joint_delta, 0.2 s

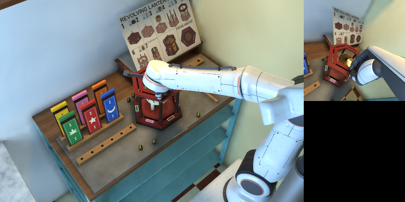R joints -17 -10 122 -65 71 80, 530 4 238, 12 0 -99, 49 -87 6, 6, tips 22 52 176, 34 79 178, 9 79 177, -14 61 80, -30 55 75. Torso joints 483. Base. Camera -92 539 1129, 52 -41 -75, -64 -77 -2

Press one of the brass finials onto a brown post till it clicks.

R500500501501498502494t502519493i497489495m500491495r500500499l501500500 B500500500
